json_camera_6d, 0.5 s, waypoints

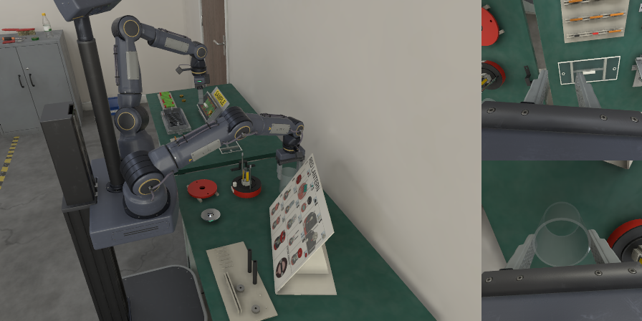R 203 58 1578, 0 85 53, -94 18 -28, 75. L -182 -281 1719, 1 85 53, -12 -53 84, 40. Base. Camera 983, -1 -85 -53
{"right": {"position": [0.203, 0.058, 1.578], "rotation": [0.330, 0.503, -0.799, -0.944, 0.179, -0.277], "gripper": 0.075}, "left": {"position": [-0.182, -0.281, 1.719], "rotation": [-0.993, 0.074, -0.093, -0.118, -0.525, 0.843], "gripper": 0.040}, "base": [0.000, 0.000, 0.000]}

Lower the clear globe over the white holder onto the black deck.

{"right": {"position": [0.115, -0.067, 1.558], "rotation": [0.329, 0.503, -0.799, -0.944, 0.203, -0.261], "gripper": 0.070}, "left": {"position": [-0.183, -0.282, 1.719], "rotation": [-0.993, 0.075, -0.093, -0.118, -0.527, 0.842], "gripper": 0.040}, "base": [0.000, 0.000, 0.000]}
